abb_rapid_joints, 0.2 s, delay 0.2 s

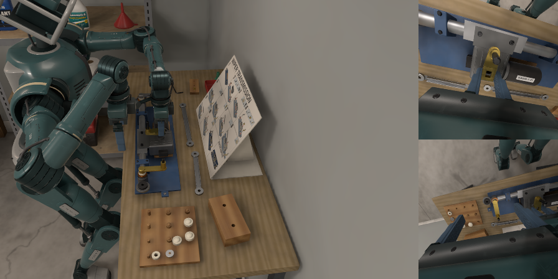R joints 126 78 -87 126 -59 115 -125, 282 -320 262, 0 0 -100, 0 100 0, 110. L joints 97 -7 -92 79 99 -90 87, 392 -119 106, -3 2 -100, -2 100 2, 27. Torso joints 370. Base. Camera 395 -1144 928, 13 75 -65, 99 -14 4
T_ROB_R: MoveAbsJ [126.1,78.5,-87.3,126.5,-59.5,115.3,-124.8], vmax, fine, tool0;
T_ROB_R: g_MoveTo 110.0;
T_ROB_L: MoveAbsJ [96.8,-6.6,-92.2,78.9,98.8,-89.8,86.6], vmax, fine, tool0;
T_ROB_L: g_MoveTo 27.3;
Set_torso [369.6];
Set_base [0.0,0.0,0.0];

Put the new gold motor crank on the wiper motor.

T_ROB_L: MoveAbsJ [96.3,-11.8,-93.1,69.1,101.6,-95.7,81.2], vmax, fine, tool0;
T_ROB_L: g_MoveTo 0.0;
Set_base [0.1,-0.1,0.0];
